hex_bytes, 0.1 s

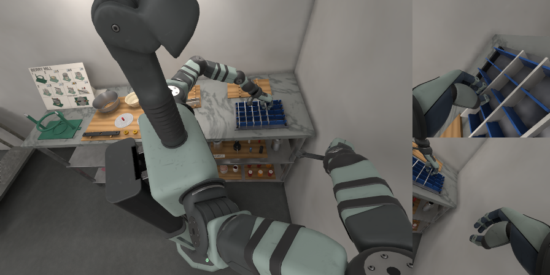R 317 560 293, 11 99 13, 63 -17 75, 14, tips 13 26 105, 20 53 106, 5 52 106, -9 34 55. L 242 822 770, 9 100 1, -99 9 7, 1, tips 12 -33 104, 20 -46 105, 6 -46 106, -8 -35 52. Base. Camera 862, -11 81 58, 99 13 0

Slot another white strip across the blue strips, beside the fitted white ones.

800800800800800800D338008008008008008008008008008008008007FF8048238048107FEFFF800800800800800800800800800800800800800800800
